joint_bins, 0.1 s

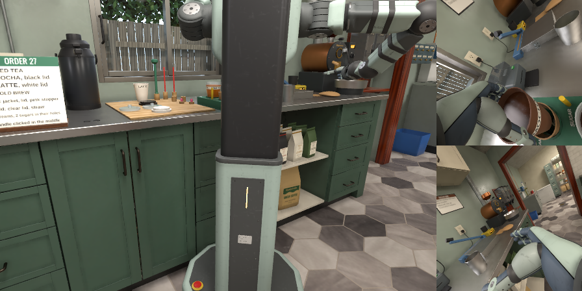R joints 80 108 49 131 -41 11 -33, 416 -378 1091, 76 63 -18, 64 -77 0, 81, tips 13 -16 101, 18 94 102, 3 95 103, -11 95 99. L joints 137 -11 5 91 1 -7 7, 617 102 1100, 2 1 -100, -100 9 -2, 81, tips 13 11 103, 18 -88 104, 4 -86 105, -11 -83 102. Torso joints 840. Base. Camera -902 2 1131, 95 12 -30, 12 -99 1

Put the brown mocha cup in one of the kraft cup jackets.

128 128 128 128 128 128 128 254 128 128 128 128 128 128 128 128 128 128 128 128 123 127 128 128 129 133 128 221 128 128 128 128 128 128 128 128 128 128 128 128 128 128 128 128
